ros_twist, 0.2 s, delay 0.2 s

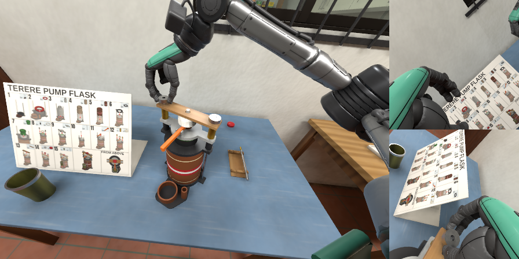R 527 -64 299, -1 0 -100, 65 76 0, 21, tips 15 29 124, 24 65 125, 6 66 125, -10 42 56, -21 41 52. L 428 373 469, 29 -20 -94, -76 54 -35, 40, tips 15 -19 124, 24 -74 126, 6 -74 125, -10 -41 66, -21 -39 60. Base. Head -19 27. Camera 191 -29 468, 71 -29 -64, -31 -95 8

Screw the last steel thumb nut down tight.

right_twist: {linear: {x: -0.002, y: 0.001, z: 0.001}, angular: {x: -0.01, y: 0.02, z: -1.85}}
right_gripper: {position: 0.006}
right_thumb: {thumb_x: 0.000, thumb_y: 0.000, thumb_z: 0.000}
right_index: {index_x: 0.000, index_y: 0.000, index_z: 0.000}
right_middle: {middle_x: 0.000, middle_y: 0.000, middle_z: 0.000}
right_ring: {ring_x: 0.000, ring_y: 0.000, ring_z: 0.000}
right_little: {little_x: 0.000, little_y: 0.000, little_z: 0.000}
left_twist: {linear: {x: 0.000, y: 0.000, z: 0.000}, angular: {x: 0.00, y: 0.00, z: 0.00}}
left_gripper: {position: 0.040}
left_thumb: {thumb_x: 0.000, thumb_y: 0.000, thumb_z: 0.000}
left_index: {index_x: 0.000, index_y: 0.000, index_z: 0.000}
left_middle: {middle_x: 0.000, middle_y: 0.000, middle_z: 0.000}
left_ring: {ring_x: 0.000, ring_y: 0.000, ring_z: 0.000}
left_little: {little_x: 0.000, little_y: 0.000, little_z: 0.000}
cmd_vel: {linear: {x: 0.000, y: 0.000}, angular: {z: 0.00}}
head: {pan: 0.00, tilt: 0.00}
